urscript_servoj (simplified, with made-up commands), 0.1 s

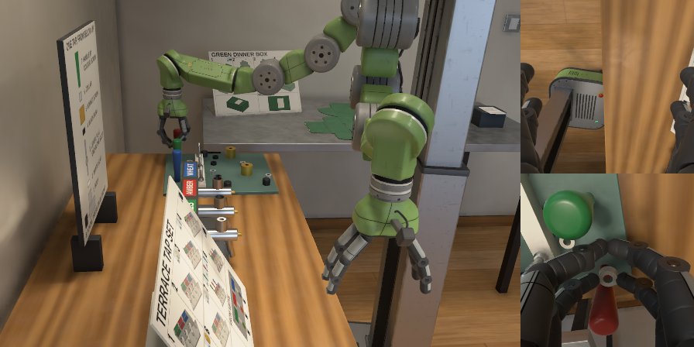R joints 7 34 15 50 138 122 130, 630 -268 81, 0 0 -100, 100 2 0, 0, tips 18 -6 146, 18 8 146, -18 16 146, -18 -16 146. L joints 85 -21 85 50 117 152 -141, 115 596 188, 0 0 -100, 99 13 0, 126, tips 18 74 147, 18 -74 147, -18 -74 147, -18 74 147. Torso joints 759. Base. Camera 278 1280 648, 4 -92 -39, -100 -6 4
right: servoj([0.1280, 0.5981, 0.2596, 0.8647, 2.4042, 2.1304, 2.2605])
right: rq_move(255)
right: set_thumb([0.018, -0.006, 0.146])
right: set_index([0.018, 0.008, 0.146])
right: set_middle([-0.018, 0.016, 0.146])
right: set_ring([-0.018, -0.016, 0.146])
left: servoj([1.4887, -0.3718, 1.4899, 0.8787, 2.0361, 2.6511, -2.4628])
left: rq_move(0)
left: set_thumb([0.018, 0.074, 0.147])
left: set_index([0.018, -0.074, 0.147])
left: set_middle([-0.018, -0.074, 0.147])
left: set_ring([-0.018, 0.074, 0.147])
set_torso([0.759])
set_base([0.000, 0.000, 0.0000])

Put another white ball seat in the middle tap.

right: servoj([0.1275, 0.5760, 0.3589, 0.8865, 2.3008, 2.2959, 2.1570])
right: set_thumb([0.018, -0.003, 0.145])
right: set_index([0.018, 0.005, 0.145])
right: set_middle([-0.018, 0.012, 0.145])
right: set_ring([-0.018, -0.011, 0.145])
set_base([0.000, 0.000, 0.0001])
